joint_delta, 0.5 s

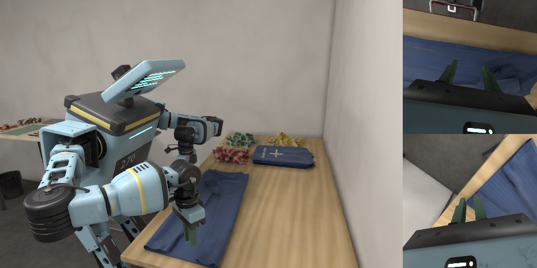R joints 106 57 -84 110 86 -91 1, 472 -286 946, 1 0 -100, -79 62 -1, 18. L joints 98 32 -82 137 81 -100 97, 306 102 934, 1 0 -100, 9 100 0, 55. Torso joints 436. Base. Camera 727 -846 1448, -33 90 -29, 94 33 -5

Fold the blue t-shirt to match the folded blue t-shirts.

R500498500500500499501500 L500502500501500501498500 B498467500
